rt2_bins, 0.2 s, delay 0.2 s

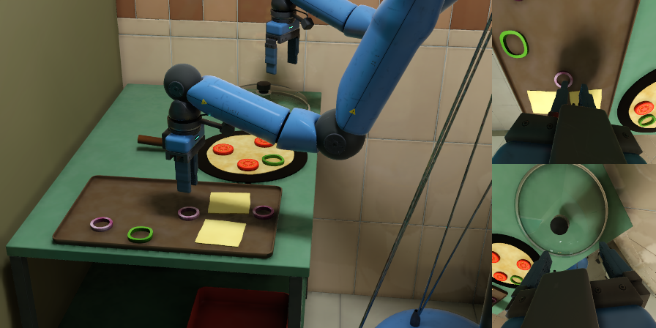R 640 -215 138, 0 0 -100, 0 -100 0, 94. L 495 358 69, 0 -1 -100, 30 -95 1, 24. Base. Camera -372 1337 786, 52 -72 -46, -81 -59 0

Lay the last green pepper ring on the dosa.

0 128 128 128 128 128 128 0 131 162 125 128 128 128 190 128 128 128
